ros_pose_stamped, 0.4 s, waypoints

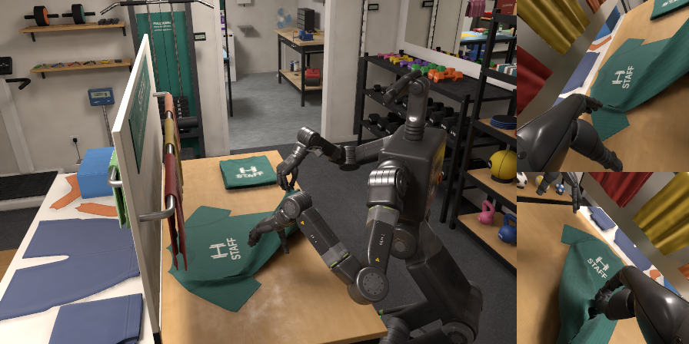R 435 94 1023, -1 0 -100, 52 85 -1, 0, tips 15 38 125, 21 51 126, 8 50 126, -12 47 122, -27 49 110. L 324 432 998, 0 0 -100, -100 0 0, 96, tips 15 12 123, 21 -106 124, 4 -106 125, -13 -107 122, -28 -104 102. Base. Camera -259 1412 1837, 48 -76 -44, -85 -52 -3
right_pose: {position: {x: 0.4348, y: 0.0937, z: 1.0230}, orientation: {x: -0.270, y: -0.963, z: 0.003, w: 0.002}}
right_gripper: {position: 0.0000}
right_thumb: {thumb_x: 0.0153, thumb_y: 0.0381, thumb_z: 0.1249}
right_index: {index_x: 0.0214, index_y: 0.0509, index_z: 0.1258}
right_middle: {middle_x: 0.0082, middle_y: 0.0504, middle_z: 0.1257}
right_ring: {ring_x: -0.0124, ring_y: 0.0473, ring_z: 0.1220}
right_little: {little_x: -0.0271, little_y: 0.0490, little_z: 0.1096}
left_pose: {position: {x: 0.3235, y: 0.4316, z: 0.9983}, orientation: {x: 0.707, y: -0.707, z: 0.000, w: 0.002}}
left_gripper: {position: 0.0960}
left_thumb: {thumb_x: 0.0150, thumb_y: 0.0120, thumb_z: 0.1231}
left_index: {index_x: 0.0211, index_y: -0.1056, index_z: 0.1242}
left_middle: {middle_x: 0.0040, middle_y: -0.1062, middle_z: 0.1253}
left_ring: {ring_x: -0.0126, ring_y: -0.1069, ring_z: 0.1215}
left_little: {little_x: -0.0282, little_y: -0.1044, little_z: 0.1022}
base: {forward: 0.0000, left: 0.0000, turn_left: 0.000}

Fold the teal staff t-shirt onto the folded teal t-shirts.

right_pose: {position: {x: 0.4122, y: 0.1067, z: 1.0233}, orientation: {x: -0.253, y: -0.968, z: 0.003, w: 0.001}}
right_thumb: {thumb_x: 0.0218, thumb_y: 0.0830, thumb_z: 0.0976}
right_index: {index_x: 0.0185, index_y: 0.0252, index_z: 0.1126}
right_middle: {middle_x: 0.0046, middle_y: 0.0374, middle_z: 0.1185}
right_ring: {ring_x: -0.0124, ring_y: 0.0477, ring_z: 0.1220}
right_little: {little_x: -0.0275, little_y: 0.0494, little_z: 0.1095}
left_pose: {position: {x: 0.3231, y: 0.4317, z: 0.9984}, orientation: {x: 0.707, y: -0.707, z: 0.000, w: 0.002}}
base: {forward: 0.0171, left: 0.0040, turn_left: -0.038}
